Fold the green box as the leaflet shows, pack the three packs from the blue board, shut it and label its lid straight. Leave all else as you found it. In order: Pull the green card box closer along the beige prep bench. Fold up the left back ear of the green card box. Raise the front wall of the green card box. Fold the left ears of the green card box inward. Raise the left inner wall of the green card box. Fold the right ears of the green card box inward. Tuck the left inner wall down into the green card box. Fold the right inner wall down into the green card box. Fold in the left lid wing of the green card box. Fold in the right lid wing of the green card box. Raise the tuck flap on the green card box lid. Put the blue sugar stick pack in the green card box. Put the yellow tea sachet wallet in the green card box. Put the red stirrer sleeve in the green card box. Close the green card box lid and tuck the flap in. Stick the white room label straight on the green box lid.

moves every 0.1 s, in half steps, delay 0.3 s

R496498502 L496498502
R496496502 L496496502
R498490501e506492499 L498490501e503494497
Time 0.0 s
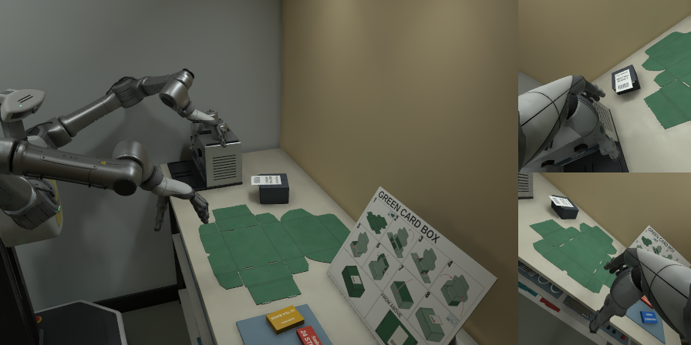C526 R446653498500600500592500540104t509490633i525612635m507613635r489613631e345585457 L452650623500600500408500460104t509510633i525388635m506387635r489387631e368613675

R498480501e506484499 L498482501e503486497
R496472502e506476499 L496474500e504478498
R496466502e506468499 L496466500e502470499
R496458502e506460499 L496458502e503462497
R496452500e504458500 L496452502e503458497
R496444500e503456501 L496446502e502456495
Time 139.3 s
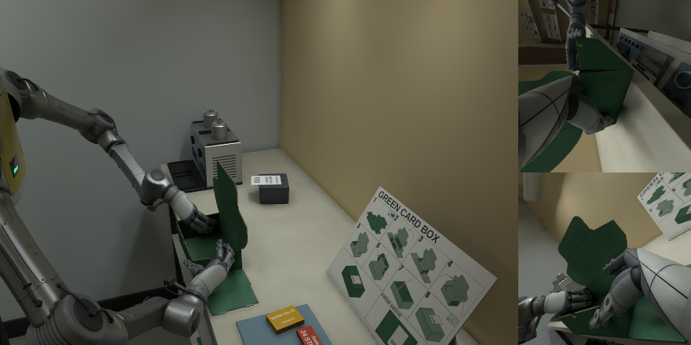C526 R460686507469508595591473532101t509492634i525608636m507610636r493611630e416643391 L456698561572564528464500593008t517457633i524432634m506434635r488434631e353630622

R493494499505500491500t500497499i500503499m500503499r498505501 Lt500495498
R494492501504500489500m500503500r499508501 L503520503t500495499
R496494502502500490500 Lt500495499
R498498501m500501500 L504520500t500495499
Lt500495498
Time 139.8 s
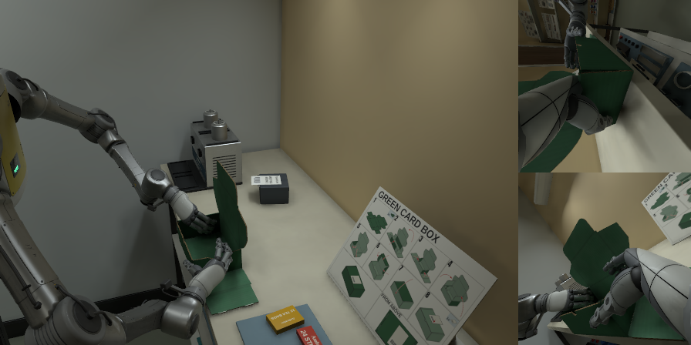C526 R459685506470508595588465531100t509494634i525609636m506610635r489609631e415644392 L456698562572564528464500593007t517457633i524432634m506434635r488434631e353630623

L501500502500500500500t500495498
Rr499499500 Lt500495498
Lt500495499
Rr500499500 Lt500494498
Lt500494498
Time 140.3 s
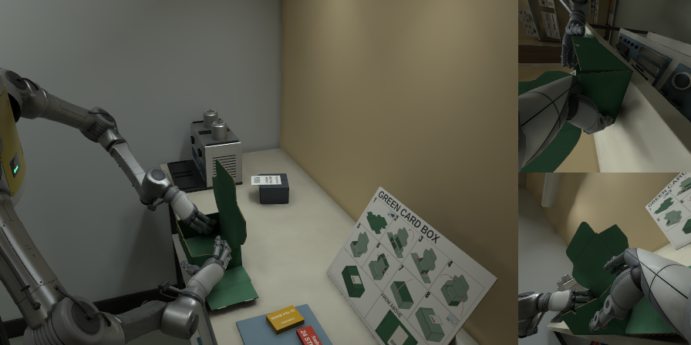C526 R459685506470508595587462531104t509491633i525611635m506611635r489613632e415644391 L456698563568568527463499593007t518456633i524432634m507434635r488434631e355627624

L497502497t500495498
R496498502501500497500 L498508496505502487500t500495498
R496496502502500495500 L500514496507502482500t500495498
L499514498507502486500t500494498
L497518499t500494498
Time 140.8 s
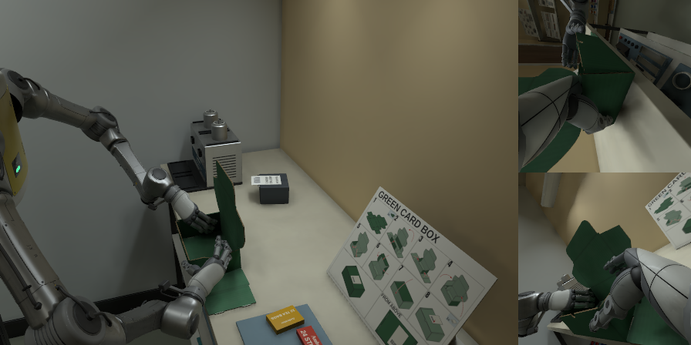C526 R459685506470508595587461531104t509491633i525611635m506611635r488612632e414644391 L457698562571565527464500593007t517456633i524432634m507434635r488433631e352630622

L499516498506502489500t500494498
Lt500494499
L499512498t500494498
Lt500494498
L498510496t500494498
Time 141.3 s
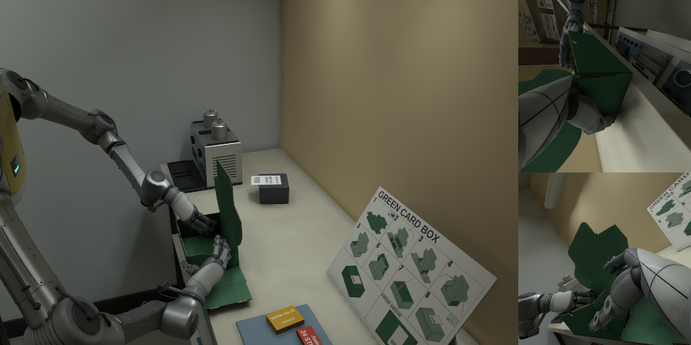C526 R458684506470508595586459530104t509490633i525611635m506611635r489612632e414644391 L457699562572563529464499593008t517457633i524432634m507434635r488434631e353630622

L500502496t500494498
L502494495t500494498
L499484494t500494498
L499478494t500494498
Rt500502501r499501499 L500480496t500493498
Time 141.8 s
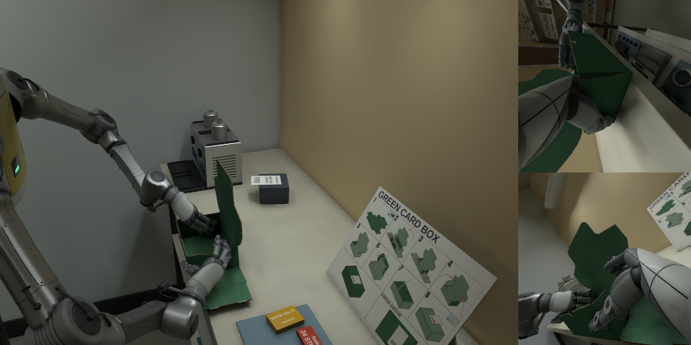C526 R458684506470508595586459530104t509490633i525611635m506611635r489612632e414644391 L457698562572563529464498593008t517457633i524432634m507434635r488434631e353630622

L498486496t500496499i500499500m500502499r500499500
Lt500496499
Rr500499501 L497496499t500497499i500498500
L497498499499500498500t500497499m500502500
Rt500502500
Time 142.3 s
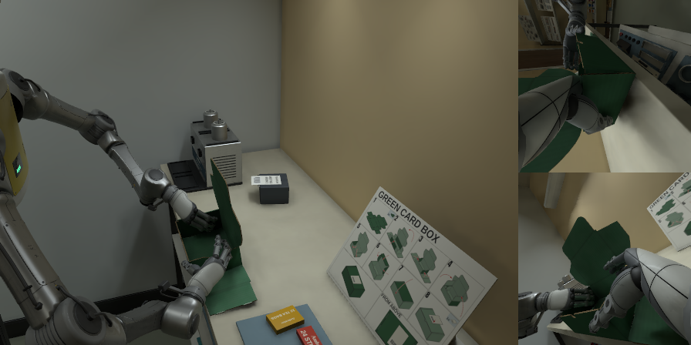C526 R458684506470508595586459530104t509490633i525611635m506611635r488613631e414644391 L457695561575559529464499593009t517458634i524431634m507434635r488433631e351631622

Rt500502500 Lr500499500
Rt500502500r500499500
hold
Rt500499500
hold
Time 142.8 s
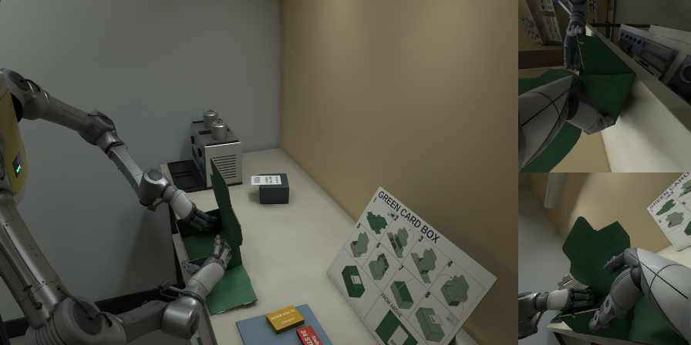C526 R458684506470508595586459530103t509492633i525611635m506611635r489612632e414644391 L457695561576559529464499593011t517459634i524429634m507434636r488433631e351631622

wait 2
L496504500
L496510500
Rr500501500 L498514501
L498512501
L497510499t501496499m500502499
Lt501495499i500501501
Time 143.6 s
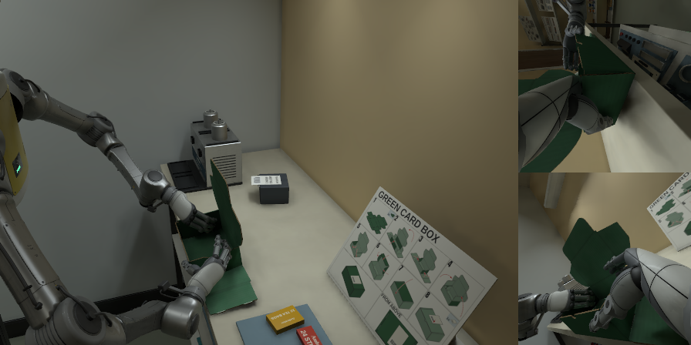C526 R458684506470508595586459530104t509491633i525611635m506611635r489612631e414644391 L457697561576559529464500593011t517458634i524429634m507434636r488432631e350633621

Lt501494498i500501500m500503498
L496506502i500502500
R498498501 L498498501500500500500t501493498
hold
Lm499504499
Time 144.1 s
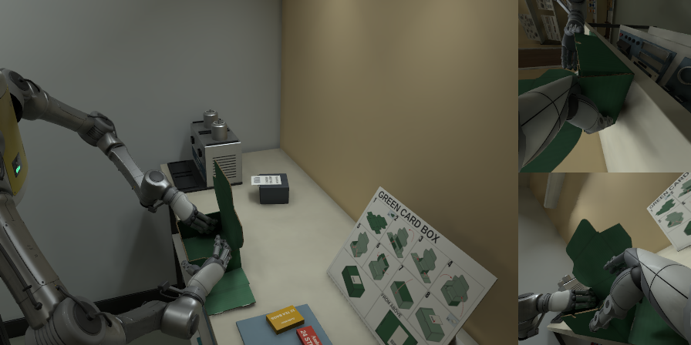C526 R458684506470508595586459530104t509491633i525611635m506611635r489612631e414644391 L457697561574560529464499593009t517458634i524431635m507433636r488432631e351632622

Li500501500
hold
Lm500505498
hold
L498498501500500500500t501493498
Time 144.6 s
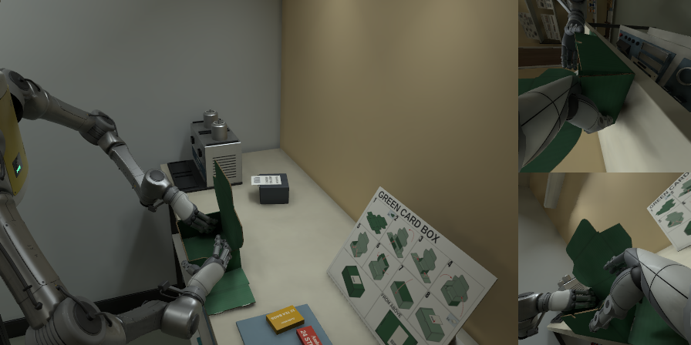C526 R458684507470508595586459530104t509491633i525611635m506611635r489612631e414644391 L457697561574561529464499593008t517457634i524432635m506433636r488432631e352631622

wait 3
Rt500501500i500499500 Lt501494498
Rt501506501i500495500m500496500r500497500 Lt500497499m500502499
Rt501509501i500492500m500492500r500493500 Lt500501500m500499500
Rt502511500i500490500m500490500r500490500 Li500499500r500499500
Rt500498500i500490500m500490500r500490500 Lm500499500
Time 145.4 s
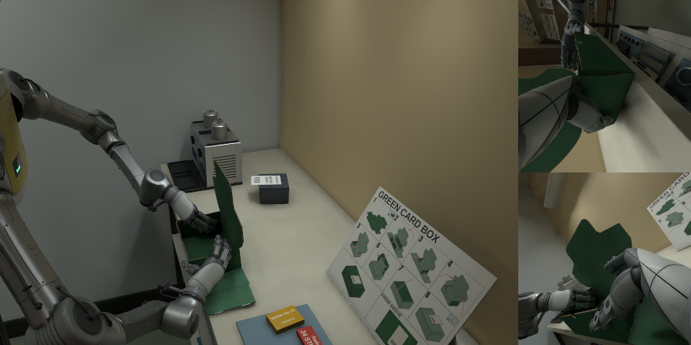C526 R458684507470508595586459530103t509492633i525610635m506611635r489612631e414644391 L457697561573562529464499593008t517457634i524432635m506434636r488432631e352630622

Ri500490500m500490500r500490500 Lt500499500i500499500m500499500r500498500
Ri500490500m500489500r500490500 Lt500499500i500499500
Ri500495500m500489500r500489500 Lt500499499r500501500
Ri500495500m500495500r500495500
Ri500495500m500495500r500495500 Lr500502500
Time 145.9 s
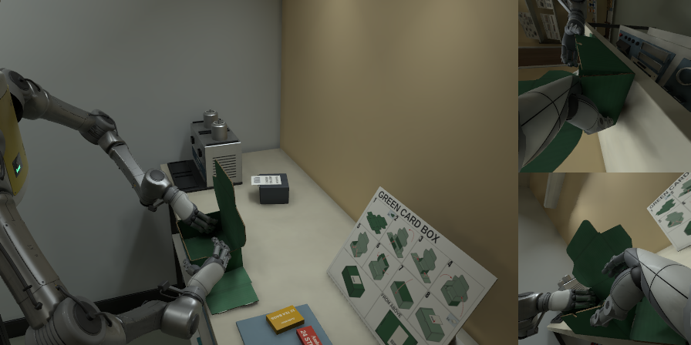C526 R458684507470508595586459530084t509495634i525593635m506596635r489597631e414644391 L457697561573562529464499593013t517460635i524430635m507431636r488431631e352631622

Rt500505501i500497500m500499500r500496500 Lm500501499r500502500
Rt500516502i500494500m500497500 Lt500498499r500502500
Rt500502500i500499500m500499500 Lt501497499
Rt500500499 Li500501499r500501500
Rt499503500i500496500m500497500
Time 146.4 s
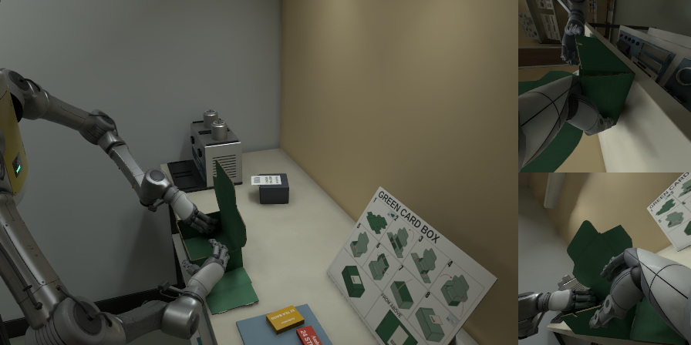C526 R458684507470508595586459530074t510497634i525586635m506586635r489586631e414644391 L457697561573561529464499593014t517461634i524429635m507431636r488433631e352631622

Rt500517501i499489499m500494499 Lt501496499
Rt500497499i500502500m500501500 Lt500499499i500498500m500501499
Rt499499499i500499500m500499500r500498500 Lt500496498i500501500m500502499
Rt499508500i500495499m500497500r500494500 Lt501492498i500503500m500503499
Rt501526499i499488498m500494499r500501500 Lt501492498
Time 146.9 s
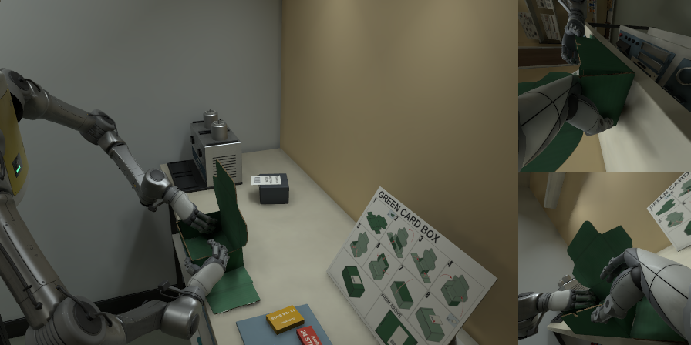C526 R458684507470508595586459530055t512508636i524577635m506581635r489586631e414644391 L457697561573561529464499593015t517461634i524429634m507431636r488434631e352631622

Rt501526498i499485497m500491498r500492500 Lt500493498i500502500
Rt501524495i499484497m500487498r500492500 Lt500493498
Rt499494499i501516502m500508501r500503500 Lt500493498m500501500
Rt498488500m500513502 Lt500493498
Rt498487500r500507499 Lt500493498
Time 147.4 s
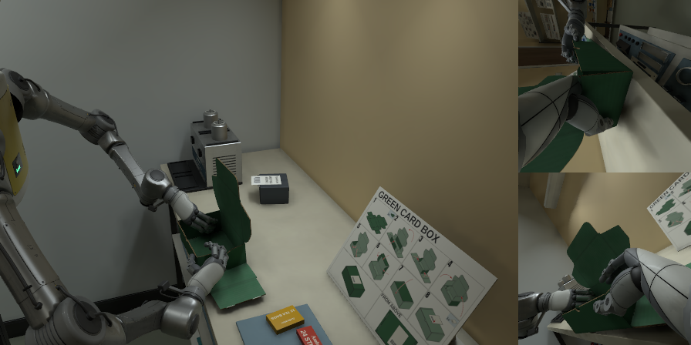C526 R458684507470508595586459530030t514524634i524566633m506575634r489580632e414644391 L457697562573562529463499593013t517461634i525430635m507433635r488434631e352630622

Rt499492500 Lt500493498
Lt500494498i500502499m500502499
R497484499t500502500r500499500 Lt500494498r500501501
R498462496t501504500r500499500 Lt500495499i500501500
R502452495491502504500t501505500 L501498497500502496500t500495498
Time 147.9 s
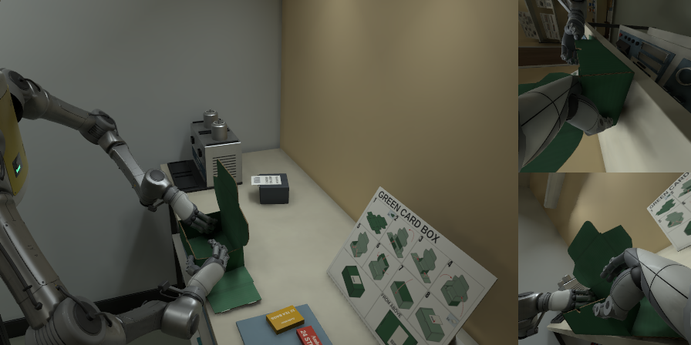C526 R458684506470508595586459530057t512512634i525584635m506585635r489586631e414644391 L457697561573562529463499593012t517459634i525430635m507432635r488434631e352630622

R503454497479506507500t501504500 L503500497503504492500t500494498
R500460500470508511500 L506498499503504492500t500495499r500502499
R499464503466510512500 L507496501500504496500t500497499
R498468505465508509500 L509494501t500497499
R497470503464504507500 L509492501501504497500t500498499i500499500m500501500
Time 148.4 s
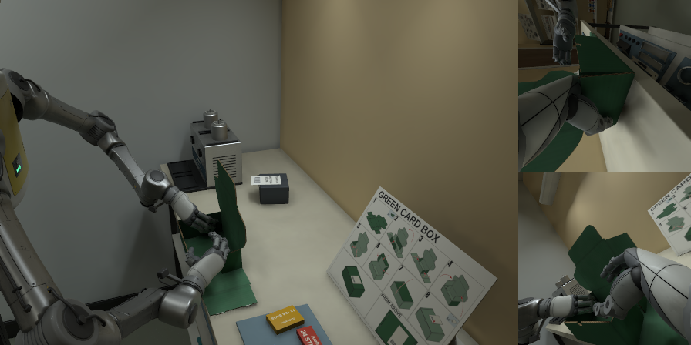C526 R459675506473516595589466531053t513516634i525585635m506585635r489585631e410640382 L458697561575560529465499594010t517458633i525431635m507433635r488434632e351632621

R499478498464498502500 L507494501t499499500
R500486500468490492500 L503496501t499499500i500498500
R498492505472482486500 Lt500497499i500499500
R496494506473476483500 Lt500496499r501501500
R494494507473474483500 Lt500497499
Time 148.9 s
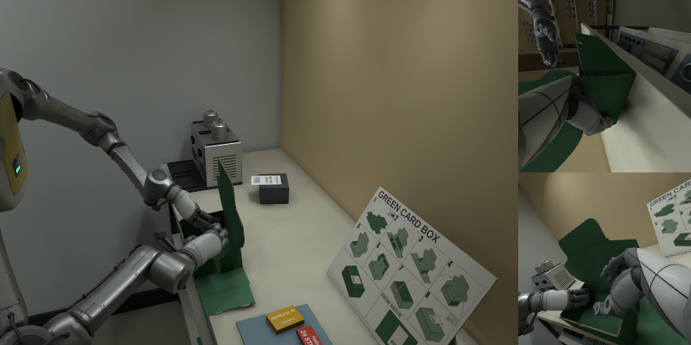C526 R459669506473544586591482538052t513517634i525585635m506585635r489585631e397651383 L460696561576559527467499595012t517460634i525430635m507433635r488434632e352632621

R494494507473476483500 Lt500496499i500501500
R495494509475476482500 L497496499t500496499r500502499
R495492509475476482500e559454511 Lt500496499
R495494509474476485500 Lt500497499
R492494508474476485500 Lt500498499i500499500r500501500
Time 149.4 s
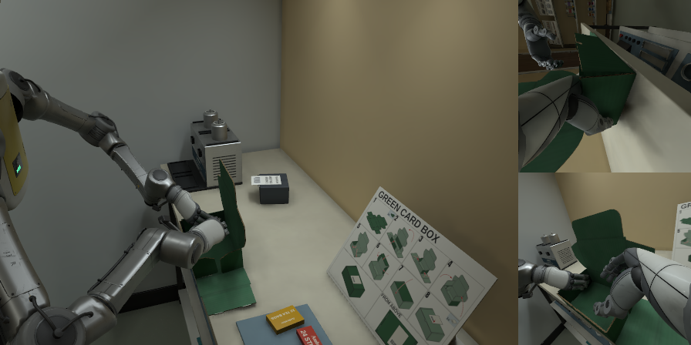C526 R458670507466568565578481560052t513517634i525585635m506585635r489585631e414637382 L460696561577558527467499595013t517460634i525430635m507432635r489434632e352632621

R494494507473476483500 Lm500501500
R493494509475476482500 Lt500499500
R493494509476476484500 Lt500495499i500501500
R493494509474476485500 Lt501492498i500502500m500502499r500502499
R493494509473476483500 Lt501492498
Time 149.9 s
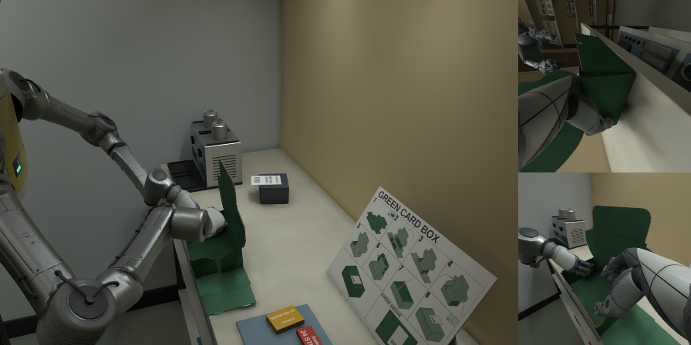C526 R457669509466585540560487579052t513517634i525585635m506585635r489585631e427626387 L460696561577558527467499595013t517461634i525429635m507432635r489434632e352632621

R491494510475476482500 Lt500495499i500501500
R489496509475476482500 Lt500498499i500499500
R491496508474476485500 Lt500500499m500501500
R491496508474476485500 Li500498500
R491496508473476483500 Lt500499500r500501500
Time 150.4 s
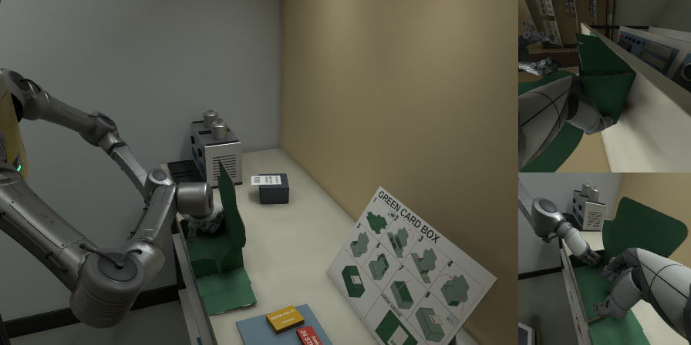C526 R456669510475596512540499592052t513517634i525585635m506585635r489585631e438618396 L460696561577558527467499595011t517459634i525431635m507432635r489434632e352632621

R491498510475476482500 Lt501495499i500501500
R492500512475476482500 Lt501492498i500503500m499502499
R496522526479480487500 Lt501492498r500502499
R506552543488488492500 Lt501494498
R509578542 Lt500497499i500499500
